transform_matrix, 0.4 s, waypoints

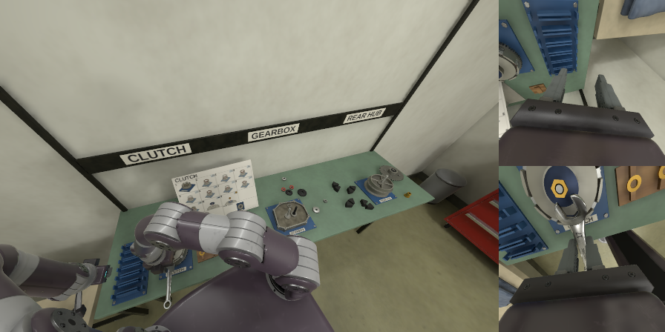R 327 181 98, -9 1 -100, -31 -95 2, 19. L 385 378 206, 40 23 -88, 27 89 36, 54. Base. Camera 13 -35 897, 61 -33 -72, -47 -88 0
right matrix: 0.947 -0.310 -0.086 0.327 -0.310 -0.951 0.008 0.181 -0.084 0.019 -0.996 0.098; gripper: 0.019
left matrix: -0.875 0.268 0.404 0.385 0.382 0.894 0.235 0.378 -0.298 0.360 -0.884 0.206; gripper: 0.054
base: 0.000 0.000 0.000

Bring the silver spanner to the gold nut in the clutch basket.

right matrix: 0.907 -0.321 -0.272 0.329 -0.311 -0.947 0.078 0.184 -0.283 0.014 -0.959 0.100; gripper: 0.000
left matrix: -0.875 0.268 0.403 0.385 0.382 0.894 0.236 0.378 -0.297 0.360 -0.884 0.206
